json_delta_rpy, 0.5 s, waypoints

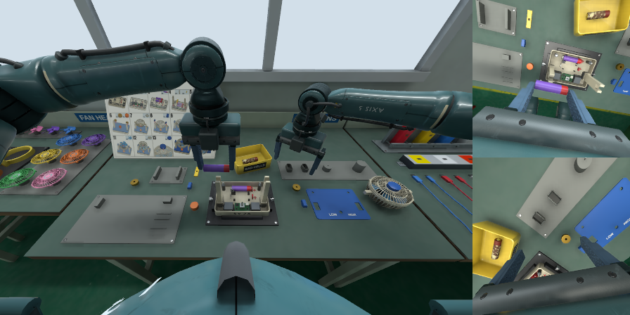R 484 -188 92, -1 0 -100, -60 -80 1, 110. L 382 48 186, 0 0 -100, -2 -100 0, 64. Base. Head 0 42. Camera 113 0 447, 74 0 -67, 0 -100 0

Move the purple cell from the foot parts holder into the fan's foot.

{"right": {"position": {"x": -57.1, "y": -80.3, "z": -9.8}, "rotation": {"roll": -0.3, "pitch": -0.1, "yaw": -21.1}}, "left": {"position": {"x": 20.4, "y": -63.8, "z": -76.9}, "rotation": {"roll": 0.4, "pitch": 0.0, "yaw": -1.9}, "grip": 0.48}, "base": {"forward": -0.4, "left": 0.3, "turn_left": 0.0}, "head": {"pan": 0.0, "tilt": -0.1}}
